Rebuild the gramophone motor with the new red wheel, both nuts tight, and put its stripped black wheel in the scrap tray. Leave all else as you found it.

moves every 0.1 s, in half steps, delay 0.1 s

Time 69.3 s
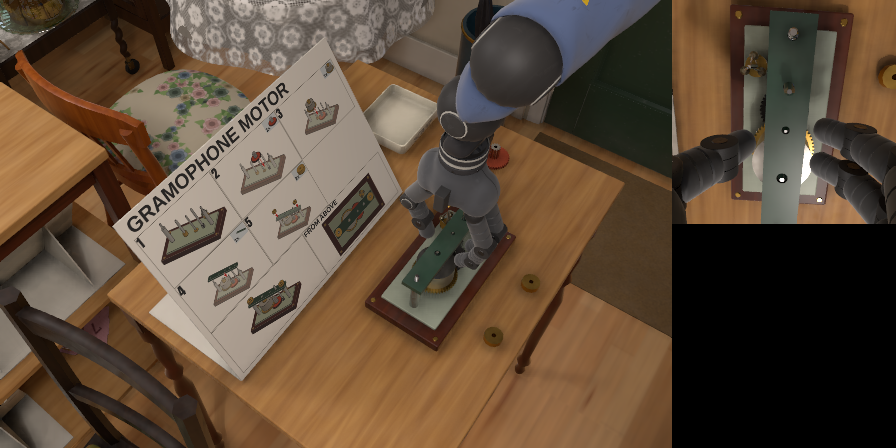C554 R536696384500600500580501440044t500466677i515532678m485532678e627572431

Rt500505500i500495500
Rt500505500i500495500m500495500
Rt500505500i500495500m500495500
Rt500505500i500495500
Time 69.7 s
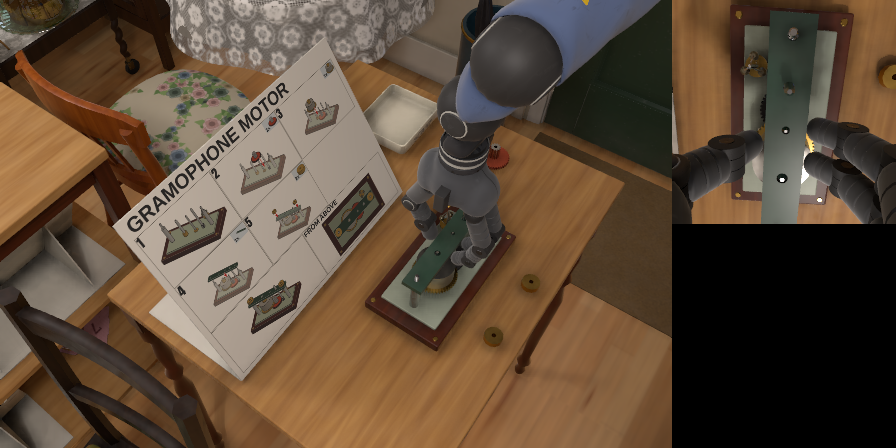C554 R536696384500600500580501440031t500473677i515526678m485526678e627572431

Rt500505500i500499500m500495500
Rt500504499i500497499m500497499
Rt500508497i500493498m500494498
Rt500512496i500490497m500491497
R501496497t500511496
R501486497t500512496i500489497m500490497
R500474496
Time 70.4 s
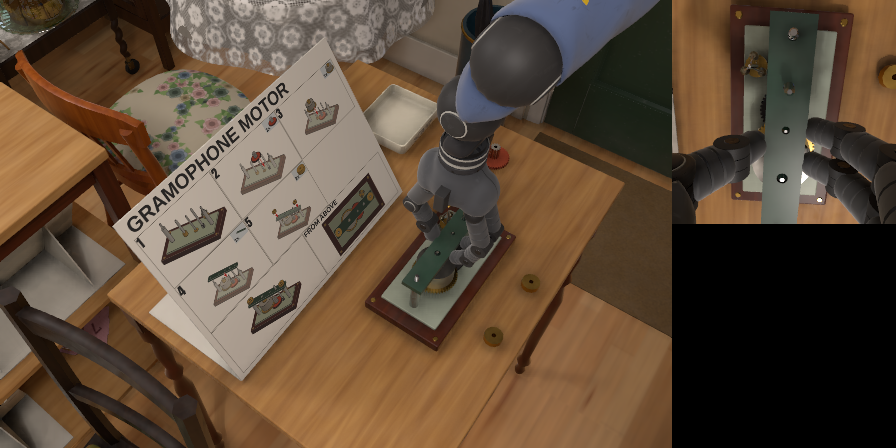C554 R536696384500600500580500440027t500475677i515525678m485525678e628571431

R500454496e516478491
R504440494e523470488
R527442477e534472492
R553458460e540480498
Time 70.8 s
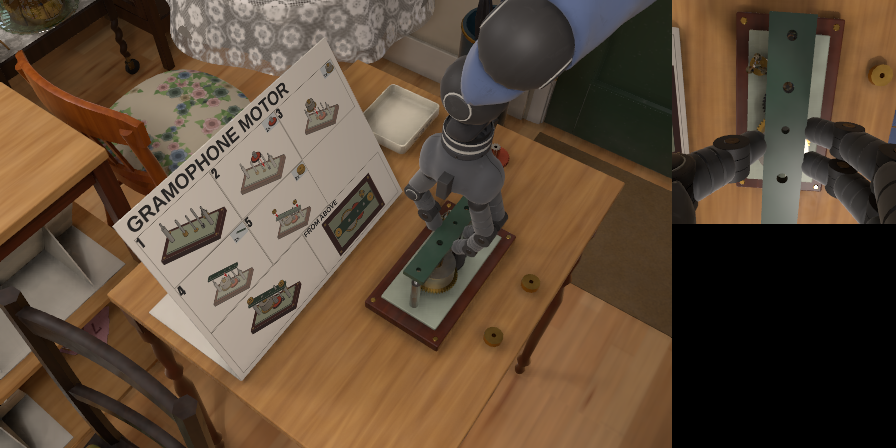C554 R537686383499600500580501440027t500475677i515524678m485524678e633565428

R567476449e540486502
R574494444e535494507
R573514442e526502511
R567534447e513514514
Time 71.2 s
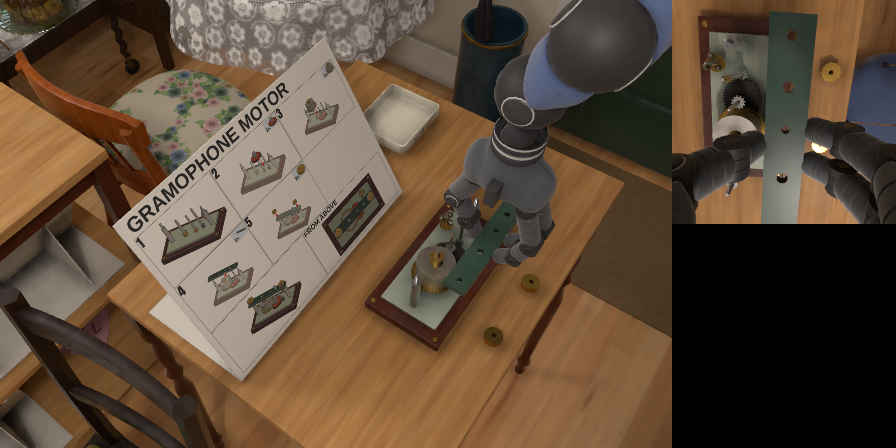C554 R552683372499600501580502440027t500475677i515524678m485524678e640563428

R542560467e489532520
R518582486e467548525
R504588494e459554526
R502580495e460552524
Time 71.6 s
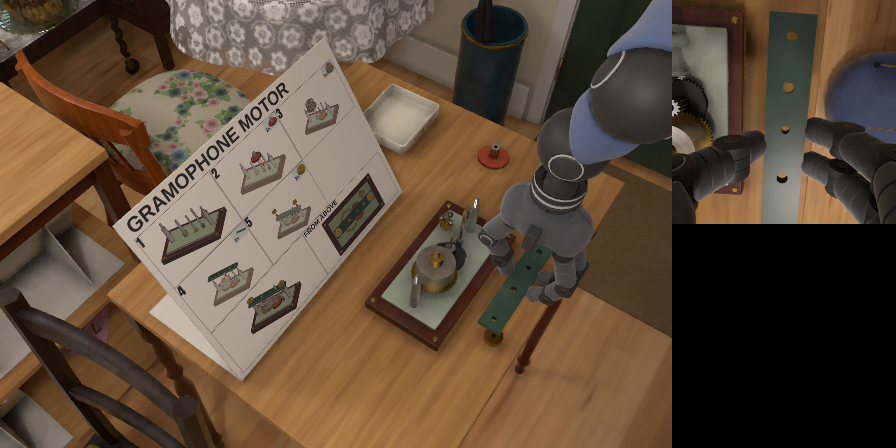C554 R560698366500600501580501440027t500475677i515524678m485524678e634571433

R503564497e469544520
R501546497e480534515
R501528497e489524511
R500514496e498514510
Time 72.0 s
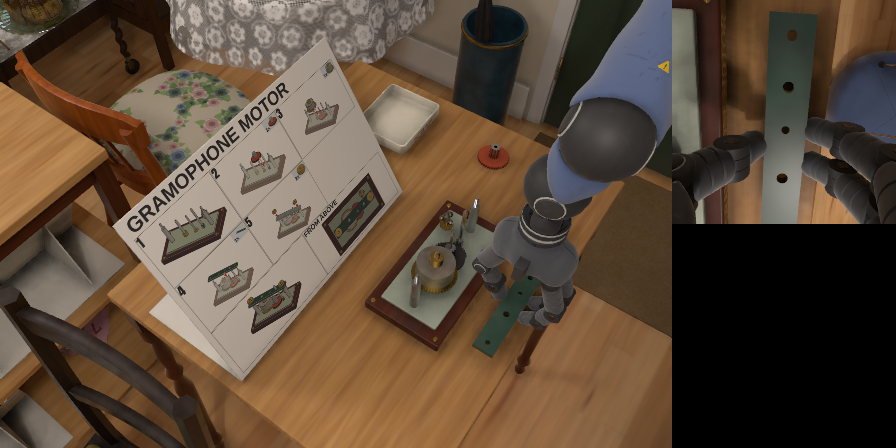C554 R560712366500600500580500440027t500475677i515524678m485524678e628578435

R498504496e501508506
R499498498e504504505
Re504504505
hold
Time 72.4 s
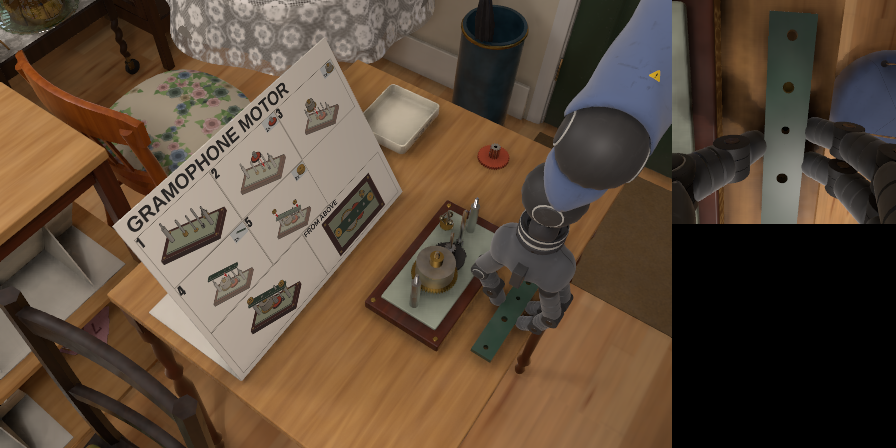C554 R560714366500600500580500440027t500475677i515524678m485524678e627579435

R501500497t500509497i500492498m500493498
Rt500503499i500497499m500498499
Rt500499500i500501500m500501500
Rt500498500i500502500m500502500
Rt500497500i500503500m500503500
R499498498t500496500i500504500m500504500
Rt500488500i500511500m500512500
Ri500511500m500510500
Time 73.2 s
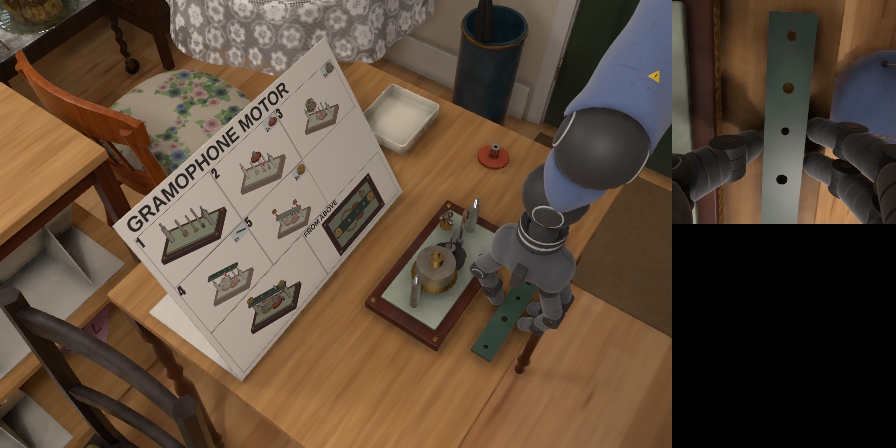C554 R560714366500600500580500440036t500470677i515529678m485529678e627579436

hold
hold
R501494497i500501500m500501500
R501478497
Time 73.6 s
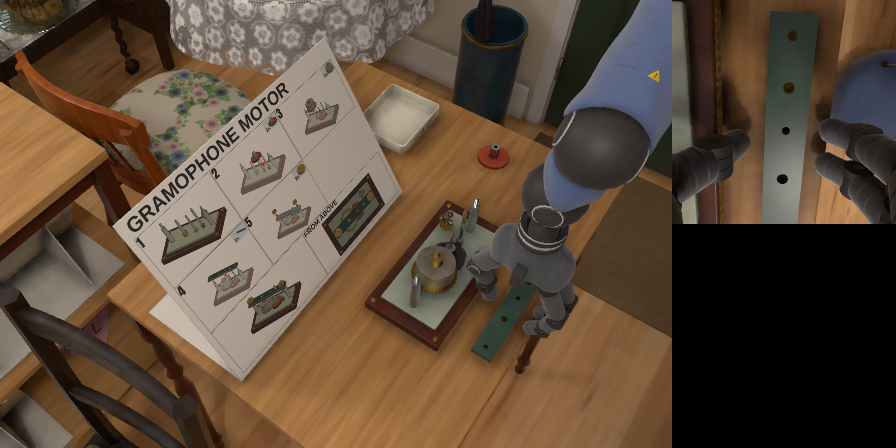C554 R560714366500600500580500440055t500460677i515538679m485537678e627579436

R498456496
R498436496e535464489
R499422498e544456486
R499412498e548454484
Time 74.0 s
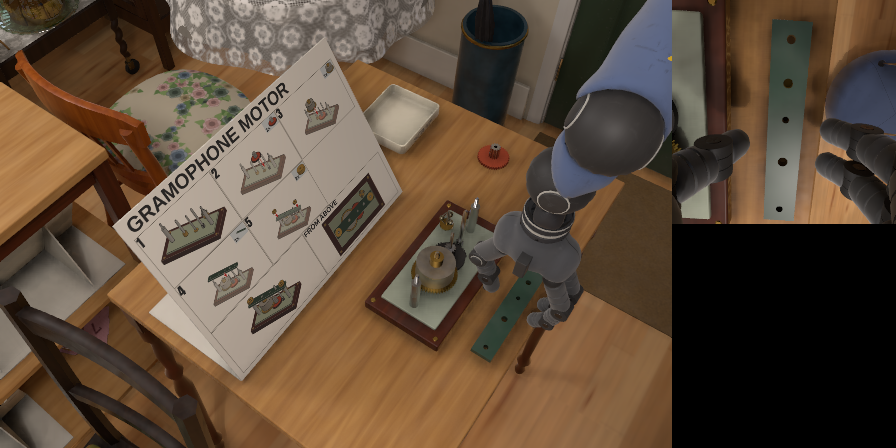C554 R560703366499600500580501440055t500460677i515538679m485538678e634571433

R491408499e542456482
R472420510e524466481
R448436520499502498500e501478482
R428466529e475492487
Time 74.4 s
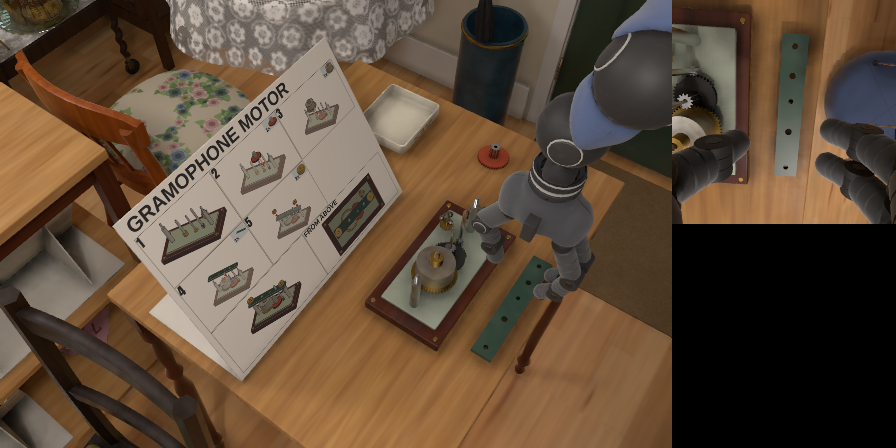C554 R556685368499600500580501440055t500460677i515538679m485538678e640562428

R416490534e454504489
R419502530e450510491
R430502525e457510492
R448502520e467510494
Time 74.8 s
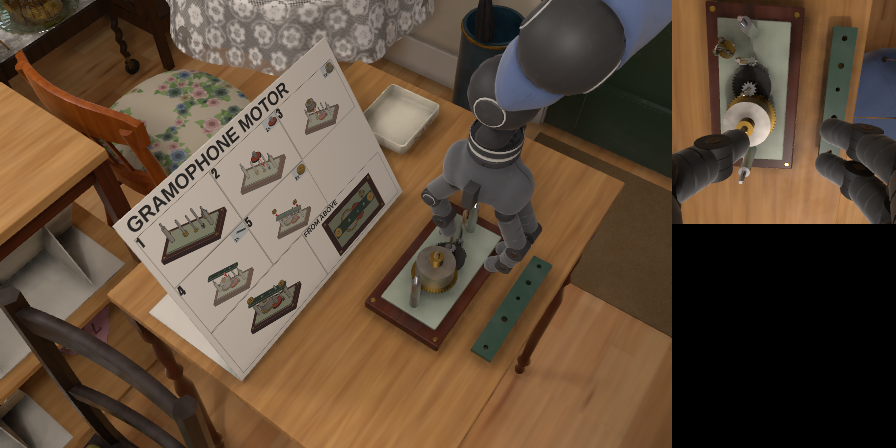C554 R538682375501600499579499439055t500460677i515538679m485538678e629563425

R462502514e477508497
R481502506
hold
hold
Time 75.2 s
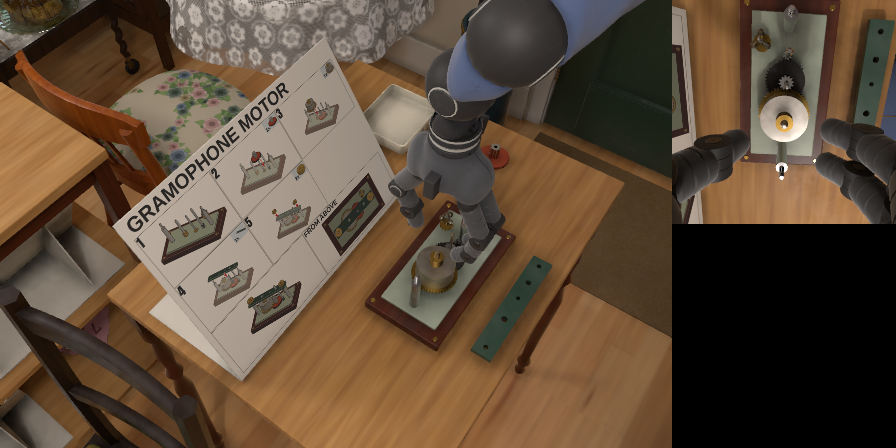C554 R531683379500600500579500439055t500460677i515538679m485538678e626564424

hold
R498526496t500496500i500504500m500504500
R498556496t500494500i500506500m500506500
R499572498500498500500m500506500
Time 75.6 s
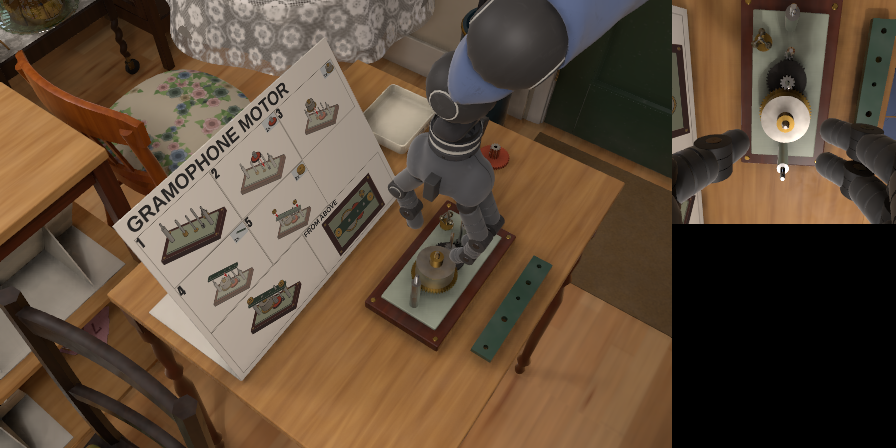C554 R531687378500600500579500439059t500459677i515540679m485539678e623568426

R501572497e475540517
R500558496e480530513
R500538496
R501518497
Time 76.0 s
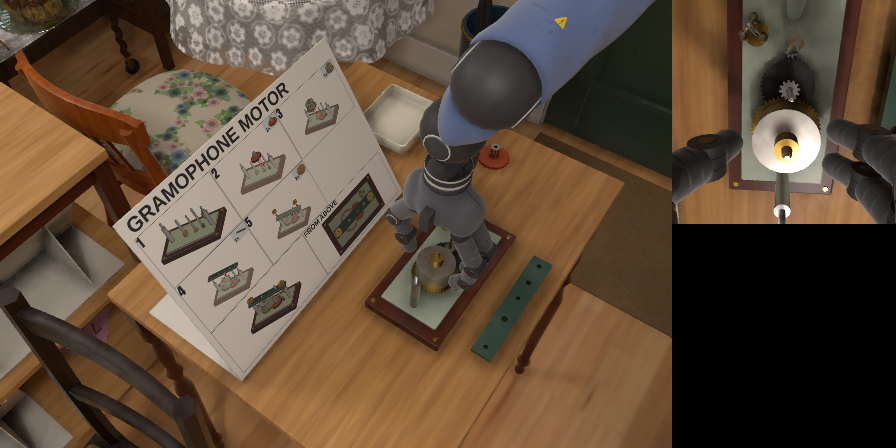C554 R531702378500600500580500440067t500455677i515544678m485544678e619574429

R501504497
hold
hold
Rt500504500i500495500m500496500
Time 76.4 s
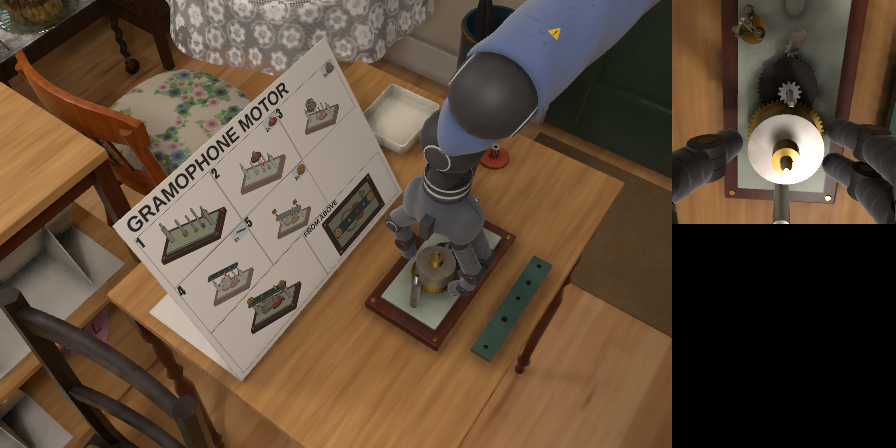C554 R531704378500600500580500440067t500455677i515544678m485544678e618575429

Rt500505500m500495500
Rt500505500i500495500
Rt500505500i500494500m500495500
Rt500505500i500494500m500495500
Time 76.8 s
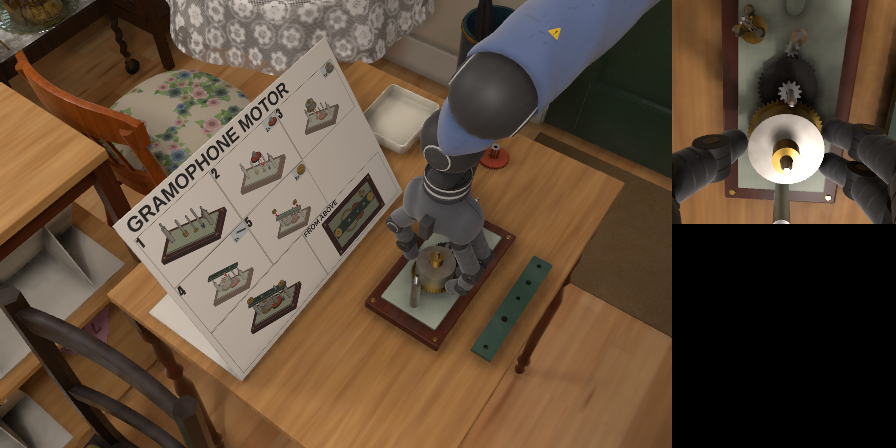C554 R531704378500600500580500440056t500460677i515539679m485539678e618575429

Rt500506500i500494500m500495500
Rt500501500i500499500m500495500
Rt500502499i500498499m500499500
Rt500507498i500494498m500496499
Rt500513496i500489497m500492498
R501496497t500517496i500487497m500489497
R501484497t500516496
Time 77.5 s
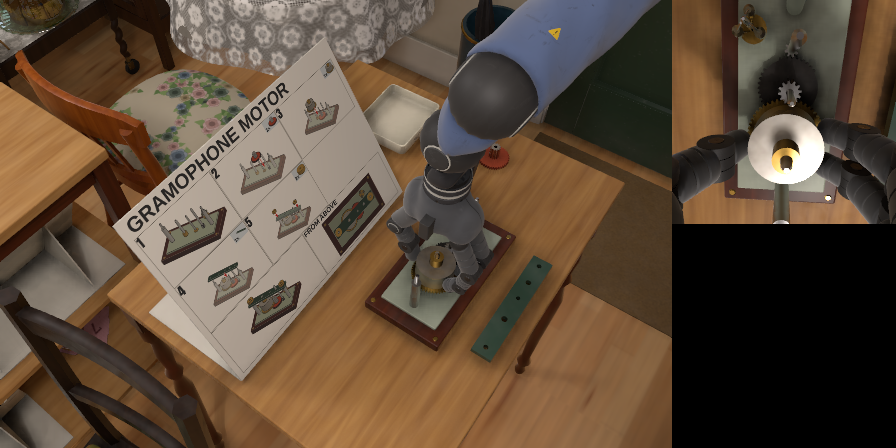C554 R531704378500600500580500440049t500463676i515535678m485535678e619575429

R501466497
R501442497i500487497
R501422497
R508406503e538454482
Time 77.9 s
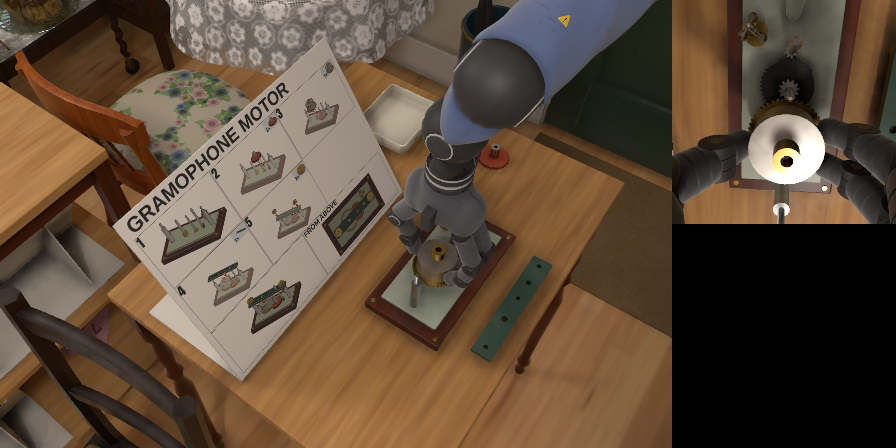C554 R532695378500600500580500440049t500464676i515535678m485535678e623570427

R519404514e552452484
R544434538e570474507
R567472560e586498528
R579492573e596510535
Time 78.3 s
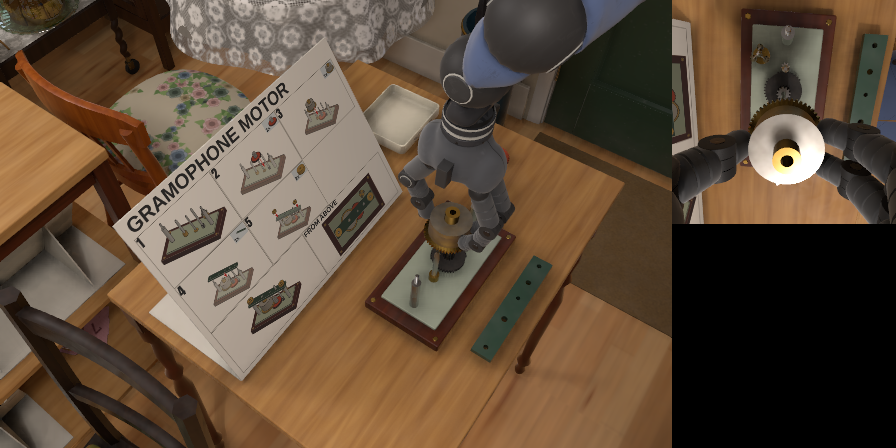C554 R539679384499600500580500440049t500464676i515535678m485535678e639563428

R579494573e594514532
R577494569e592516528
R579494568e593518525
R579502568e591524524
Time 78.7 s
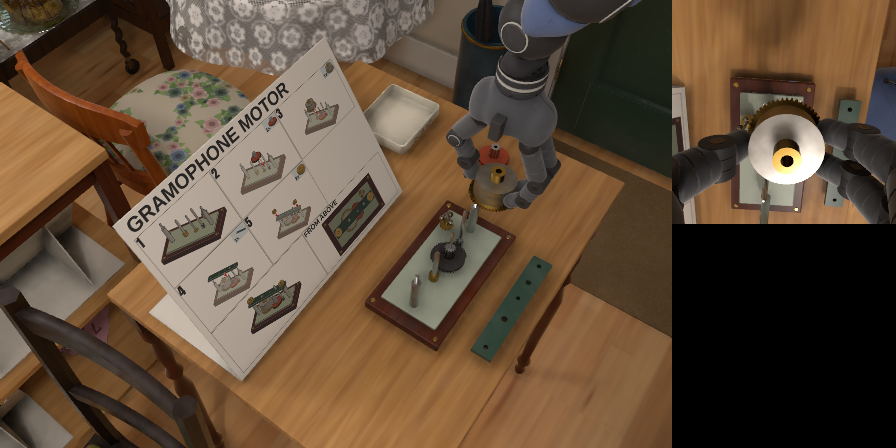C554 R557679401499600499580500440049t500464676i515535678m485535678e662566435

R573514564e582530524
R553548547e549540527
R529582527e511548530
R508598509e485552530
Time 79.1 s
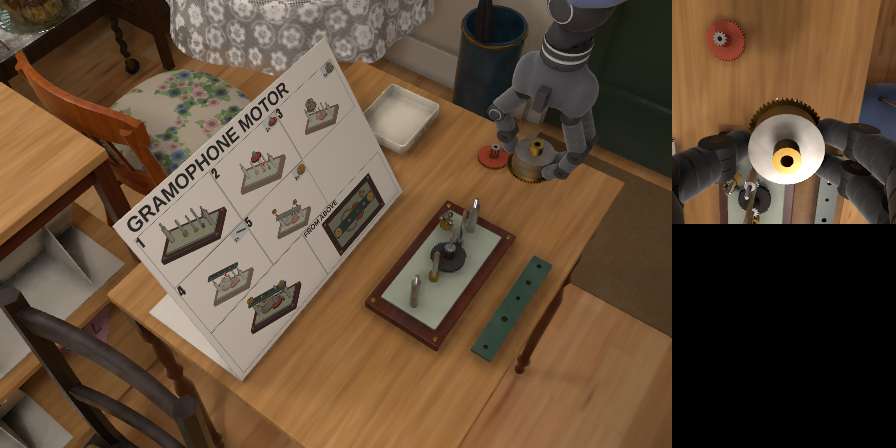C554 R571687414499600499580500440049t500464676i515535678m485535678e673575441

R500594500e475550528
R500580496e480542524
R503560497e484536518
R501536497e490526513
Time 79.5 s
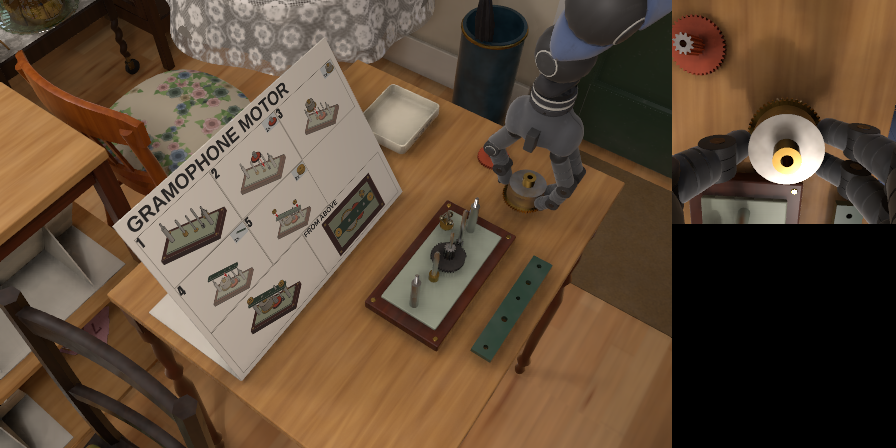C554 R572708415500600500580500440049t500464676i515535678m485535678e668584446

R501518497e497516508
R500506496
hold
R499494498
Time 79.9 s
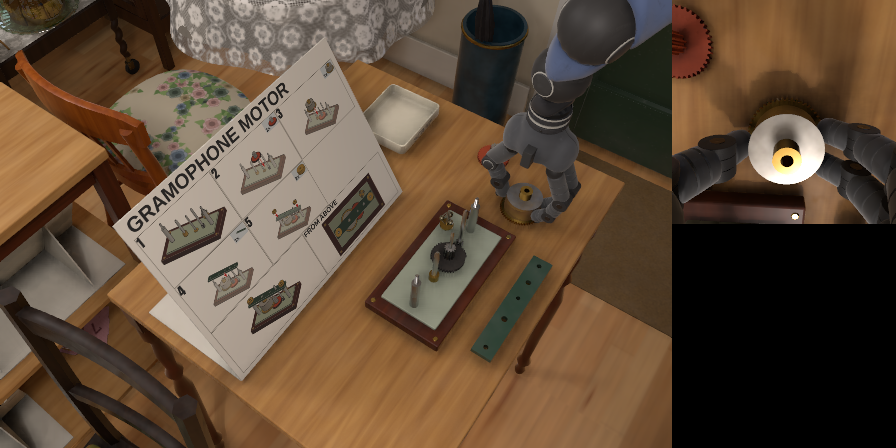C554 R572713415500600500580500440049t500464676i515535678m485535678e667585447

hold
R499498498t500511497i500490498m500492498
Rt500504499i500497499m500497499
Rt500499500i500501500m500501500
Rt500498500i500502500m500502500
Rt500497500i500503500m500503500
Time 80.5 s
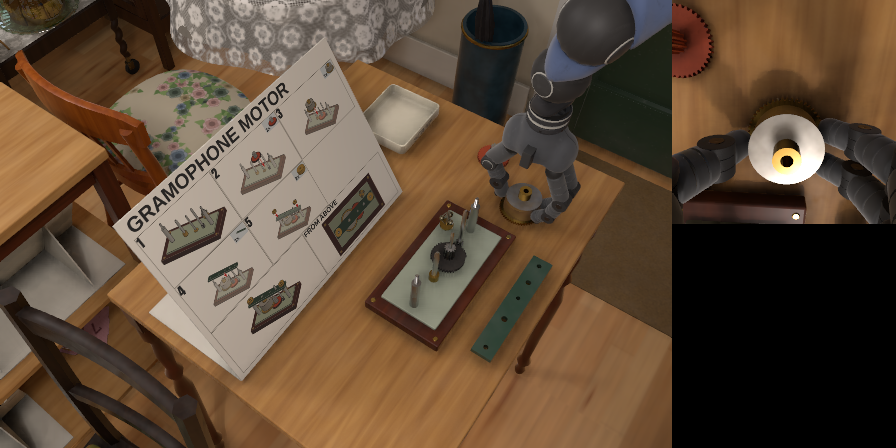C554 R572713415500600500580500440052t500462676i515537678m485537678e667586447

Rt500496500i500504500m500504500
Rt500495500i500505500m500505500
hold
hold
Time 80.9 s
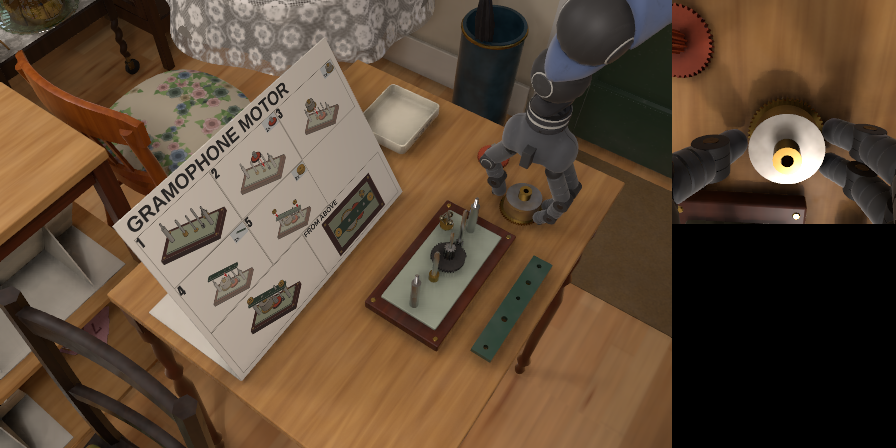C554 R572713415500600500580500440062t500457676i515542678m485541678e667586447

hold
R501494497
R501476497
R501454497
R501434497e522470484
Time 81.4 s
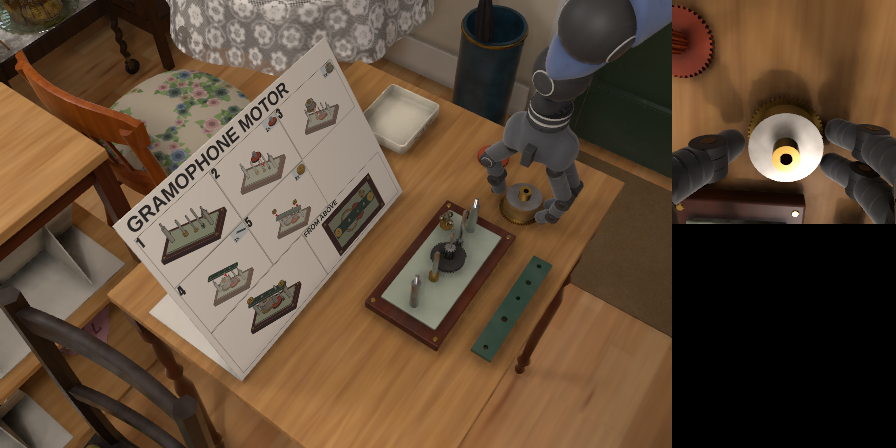C554 R572710415500600500580500440063t500457676i515542678m485542678e669584446

R500418496e524462479
R497408493e520460476
R491408489e511458476
R469422474
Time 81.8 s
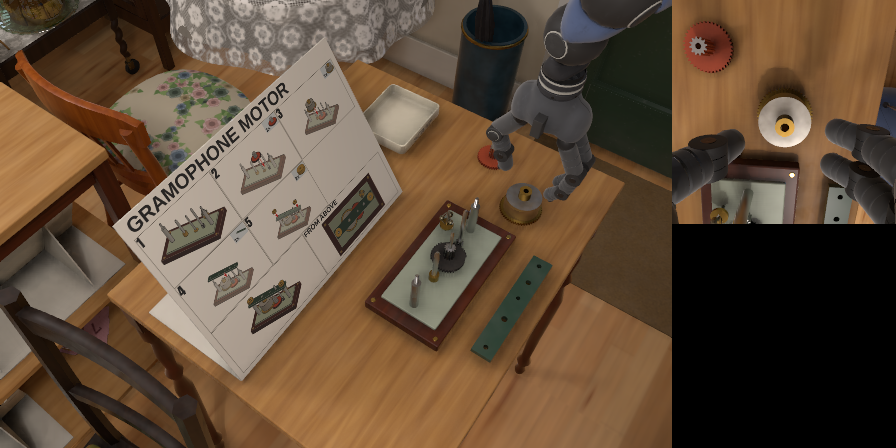C554 R571691414499600500580501440063t500457676i515543678m485542678e673574440

R449442457
R433470446
R426492440e415482480
R426502438e413486479
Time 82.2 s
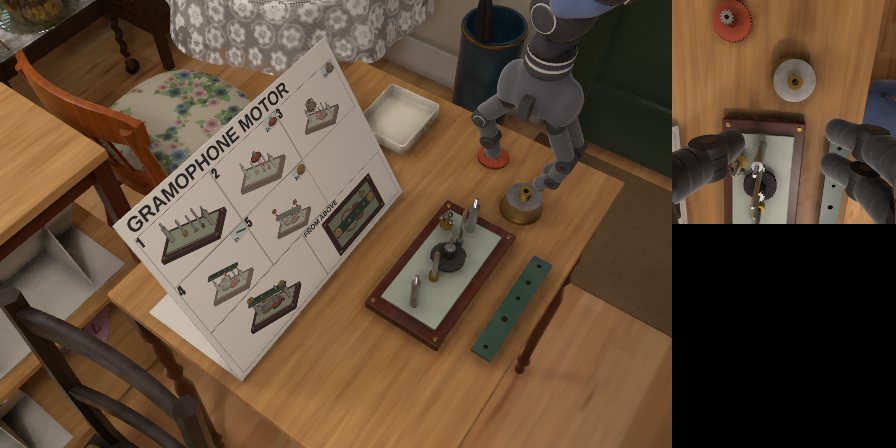C554 R559681405500600500580500440063t500457676i515543678m485542678e658567435

R428502437e415494480
R434502443e423498483
R441502449e432500483
R452502460501502502500
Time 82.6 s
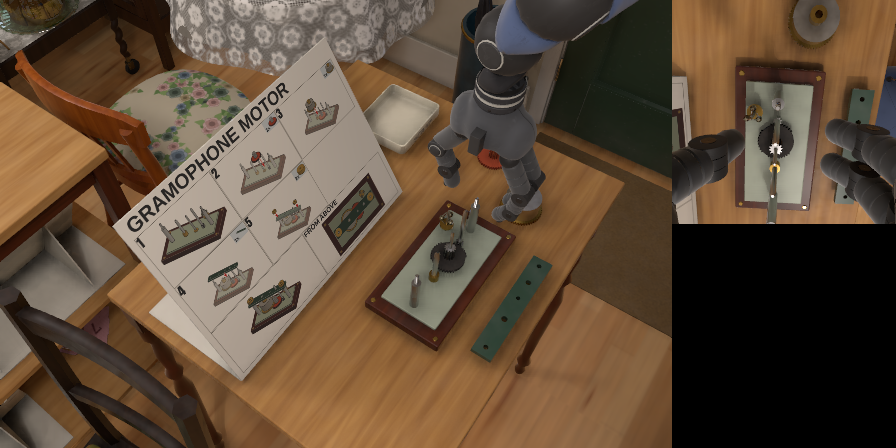C554 R544682392501600500580500440063t500457676i515543678m485542678e639564430

R468500470
R484496483
hold
hold
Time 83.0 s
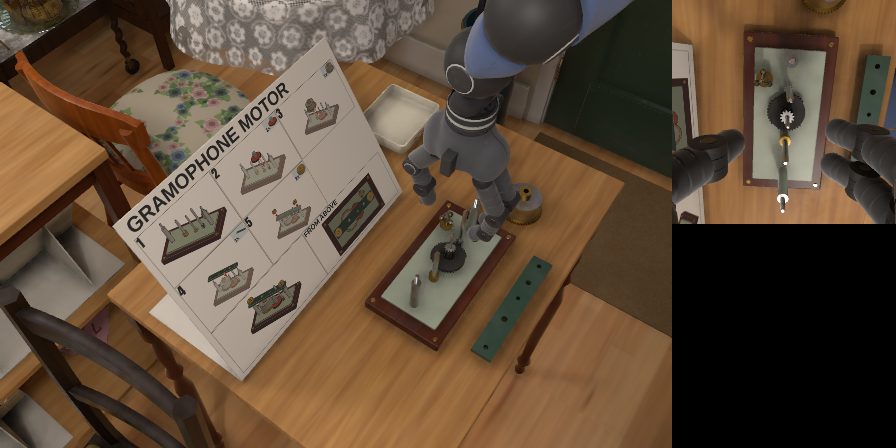C554 R537683387500600501579500439063t500457676i515543678m485542678e634564428

hold
R499522498t500504500i500496500m500496500
R499546498t500512500i500488500m500489500
R499562498498498501500i500488500m500489500
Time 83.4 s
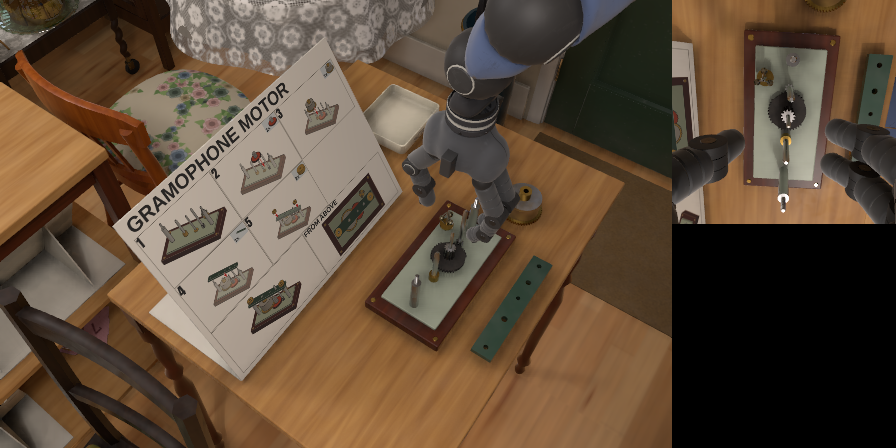C554 R537686387500600501579500439060t500458676i515541678m485540678e632567430

R499566498t500512500i500488500m500489500e482538519
R501564497t500510500i500489500m500489500
R500554496t500507498i500494499m500495499
R500542496t500502500i500498500m500498500
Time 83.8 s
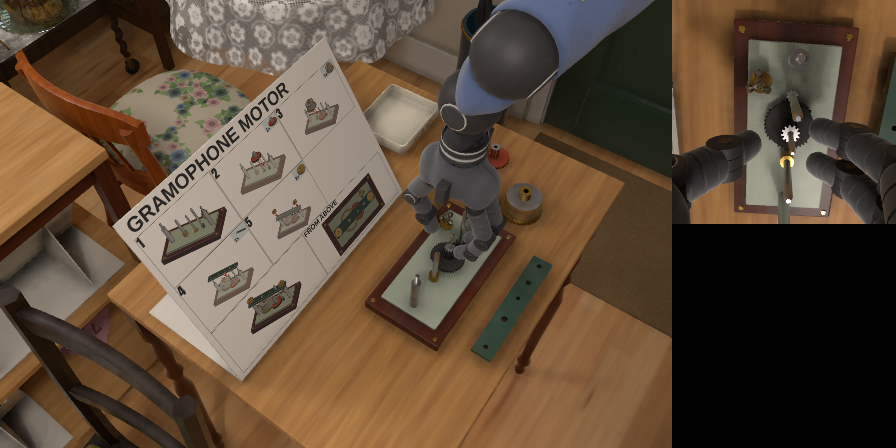C554 R537701387500600500580500440031t500473676i515526678m485526678e628575433

R500528496t500504499i500496499m500497499
R499512498t500514496i500489497m500489497
Rt500500501i500499500m500500501
R501498497t500507498i500494498m500494499
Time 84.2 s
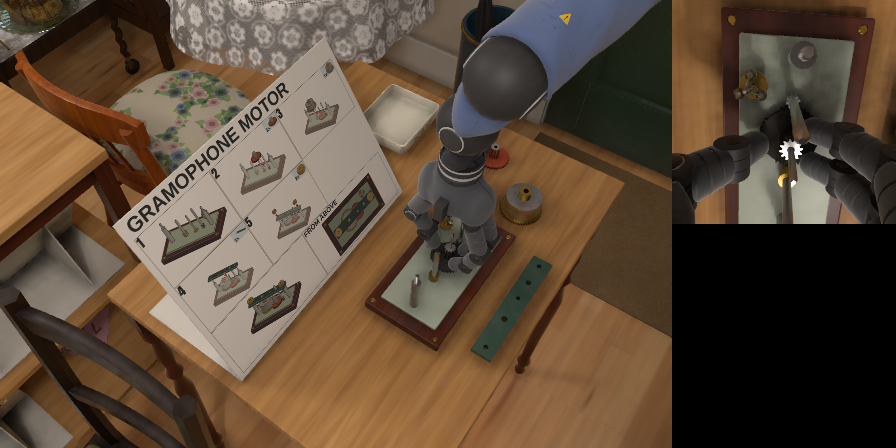C554 R537707387500600500580500440015t500482674i515519676m485520676e626578434

Rt500493503i500505502m500503502
Rt500500502i500499502m500499501
Rt500500502i500499502m500498501
Rt500504501i500496501
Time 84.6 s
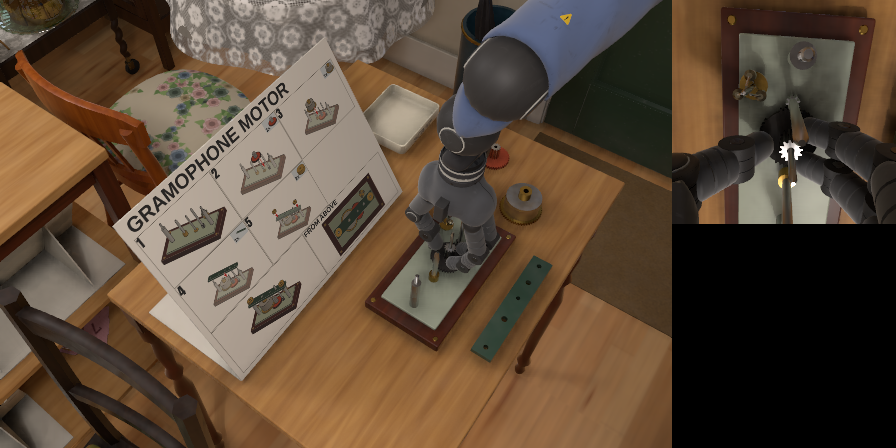C554 R537707387500600500580500440019t500479676i515521678m485521678e626578434

Rt500505500i500494500m500496500
Rt500505500i500494500m500496500
Rt500505500i500494500m500496501
Rt500505500i500494500m500496500
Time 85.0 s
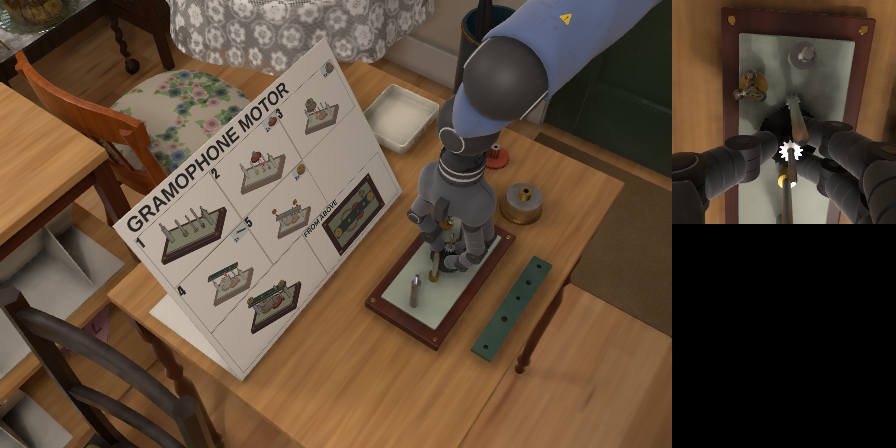C554 R537707387500600500580500440008t500485677i515514679m485516678e626578434

Rt500505500i500494499m500495500
Rt500500499i500499499m500494500
Rt500499499
Rm500494499
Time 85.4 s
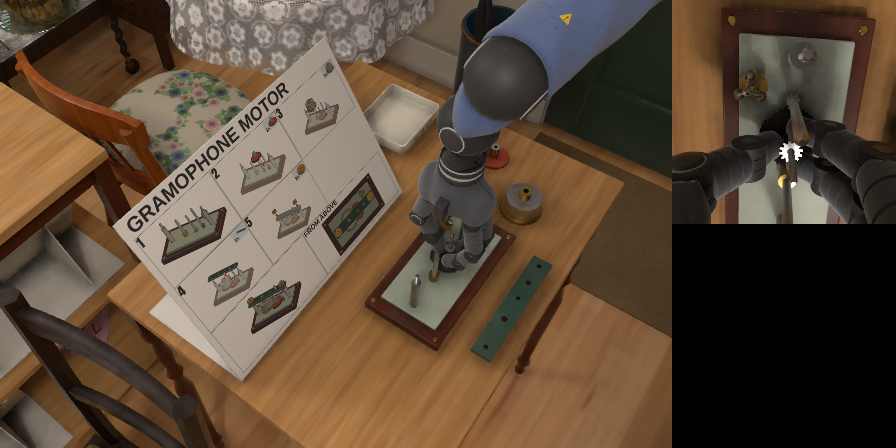C554 R537707387500600500580500440002t500487677i515512679m485512679e626578434

Rt500505499i500496499m500498499
R499496498i500495499
R499486498m500500499
R501470497
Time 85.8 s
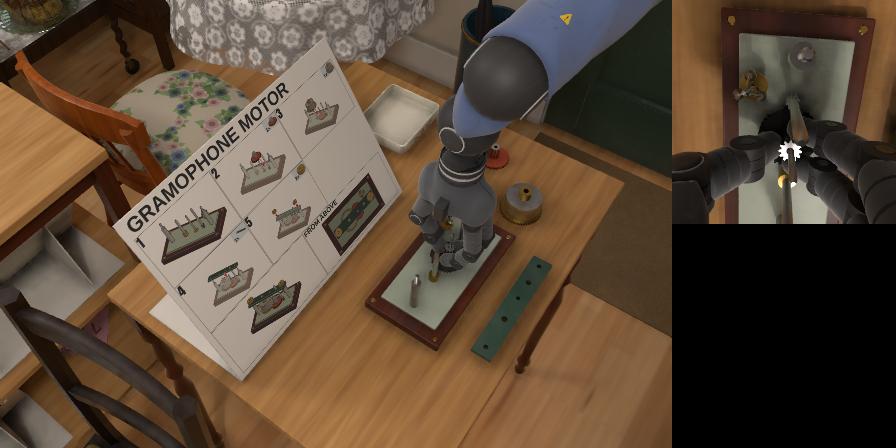C554 R537706387500600500580500440000t500488677i515512679m485510678e627577434

R501450497e515474489
R498434496e520464485
R498416496e526460480
R501404502e533456480
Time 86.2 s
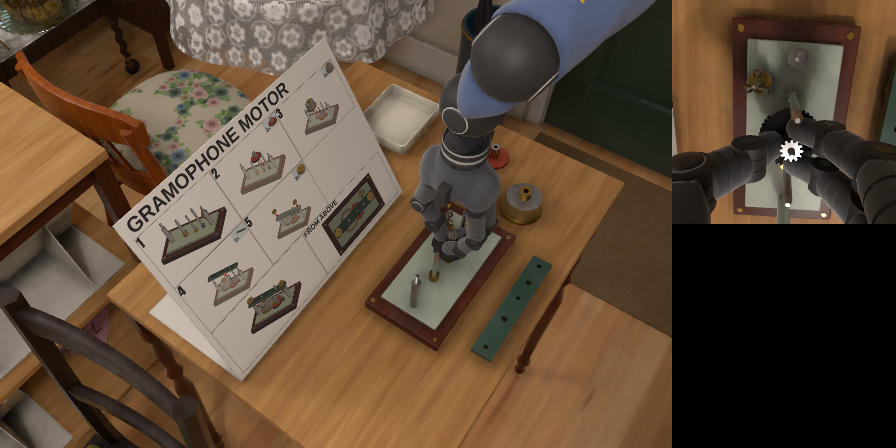C554 R537694387499600500580500440000t500488677i515511679m485511678e632569431

R505410522e539462485
R508428544
R515460572t500504498
R517486591
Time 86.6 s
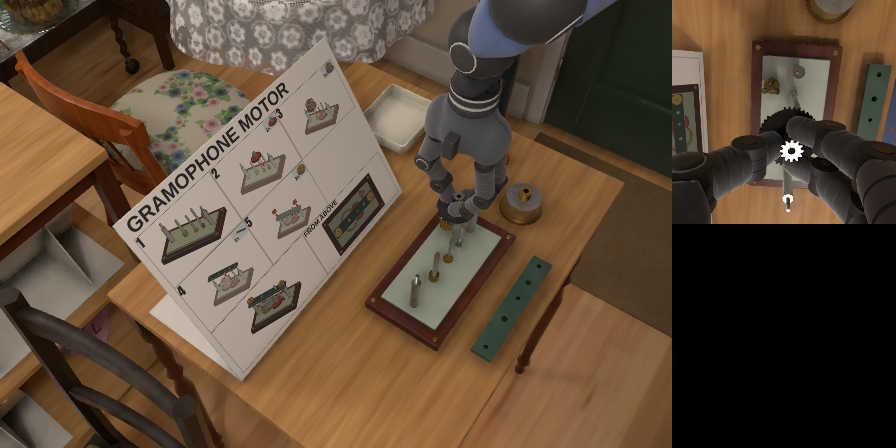C554 R539677395499600500580501440000t500488677i515511679m485510678e642564430

R520498598e538512518
R518498597m500498499e534508514
R515496596502500499500e527510512
R511498597e521512513
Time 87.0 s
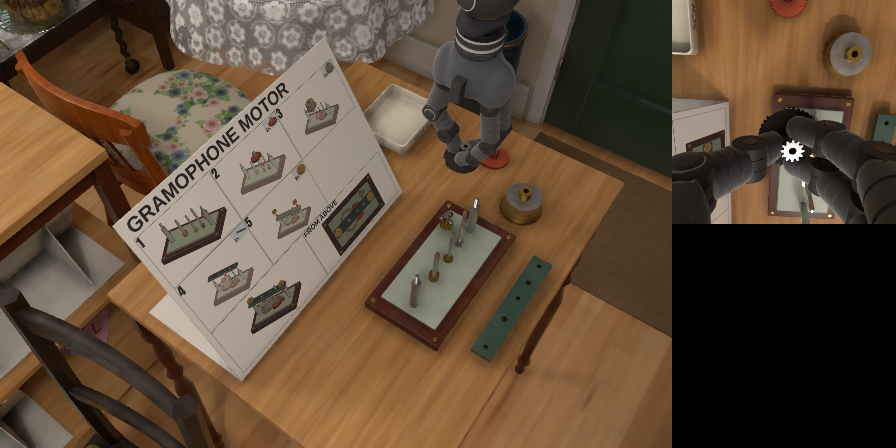C554 R543677417500600499580500440000t500489676i515511679m485510678e650566433

R499498598e504512509
R483498597e485512506
R468498592e466512502
R455498589e451512497
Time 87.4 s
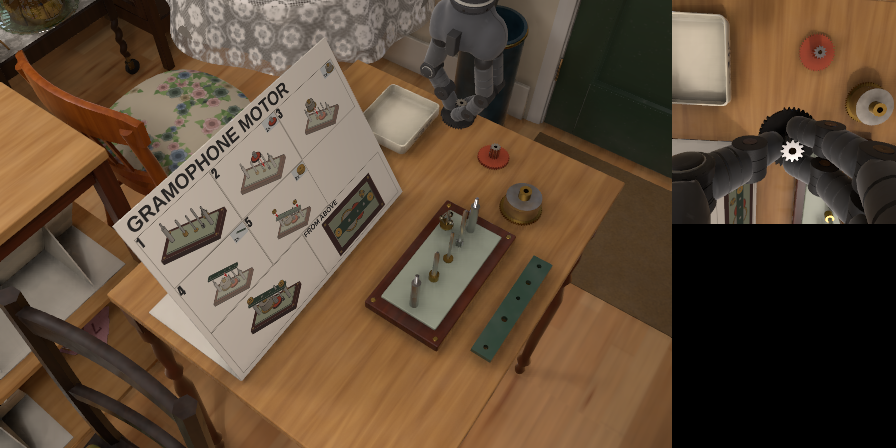C554 R542677440500600498580499440000t500489676i515511679m485510678e648568434

R444496583e437514494
R439498581e427516492
R440510578e423522494
R445524569e427532497
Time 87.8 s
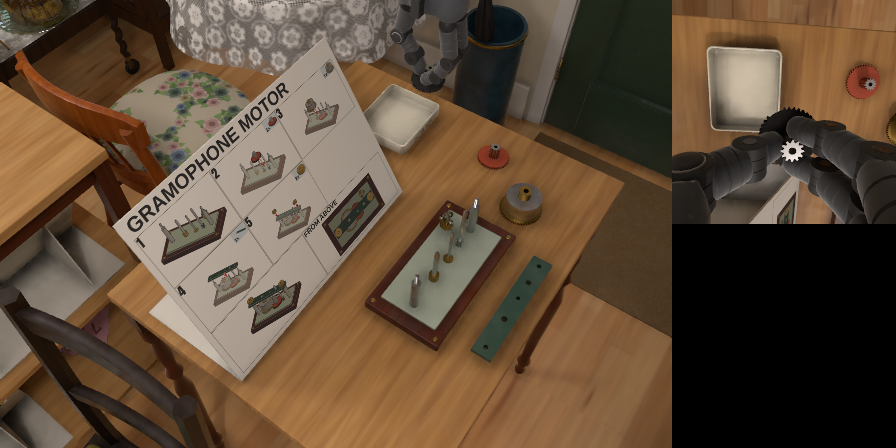C554 R530677459500600498580499440000t500489676i515511679m485510678e634571433

R461552547e447544509
R481574521e472550521
R493572505e486544523
R498556496e493536518
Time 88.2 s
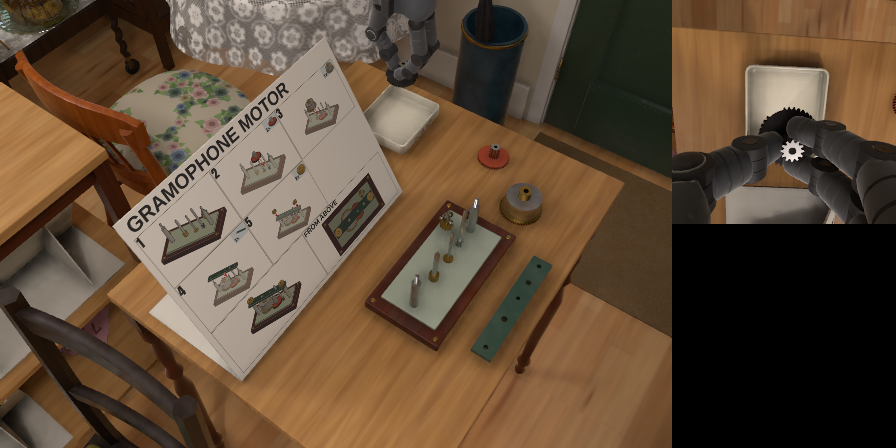C554 R523690469501600499580499440000t500489676i515511679m485510678e626580435

R498534494e495526513
R498520496e495520509
hold
hold
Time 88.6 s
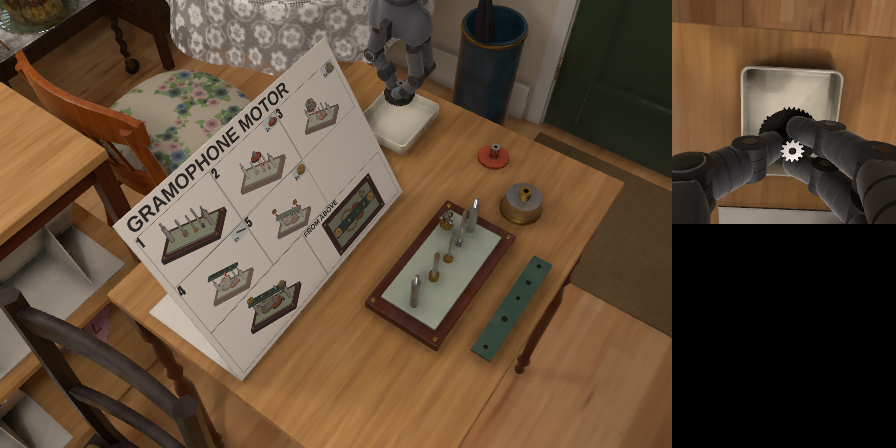C554 R523698469500600500580500440000t500489676i515511679m485510678e626583437

hold
hold
R498526496
R498552496e492556527
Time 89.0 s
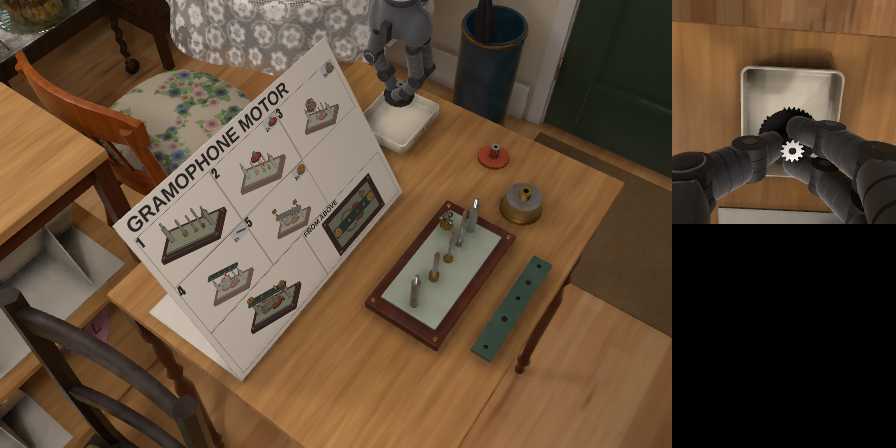C554 R523700469500600500580500440000t500489676i515511679m485510678e626584438

R498560496e491564530
R499552498
R500532496
R500516496
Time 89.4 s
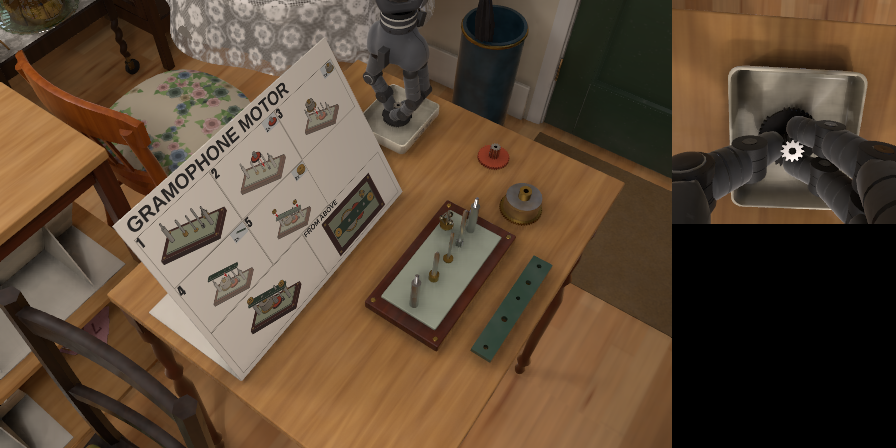C554 R522712469500600500580500440000t500489676i515511679m485510678e625593442

R500504496
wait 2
R499500498
Rt500501499i500498499m500501500
Rt500496500i500502499m500504500
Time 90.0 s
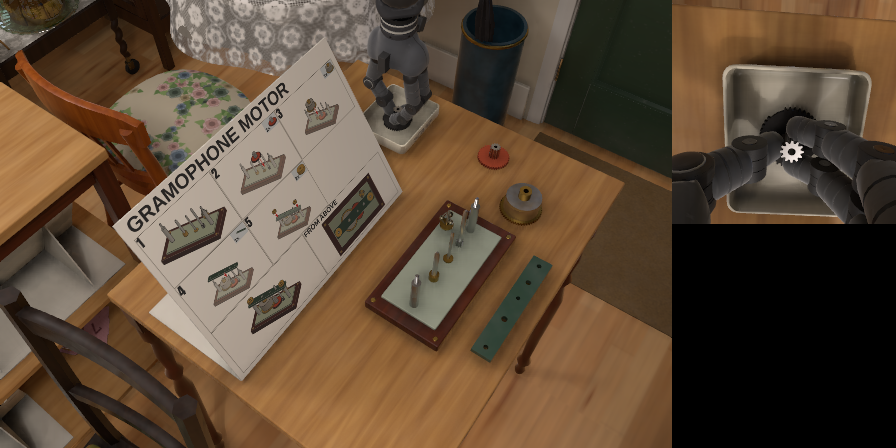C554 R522713469500600500580500440000t500489676i515511679m485510678e625594442

Rt500493500i500505499m500506500
Ri500506500m500506501
Rt500494501m500505501
Rt500495502i500504501
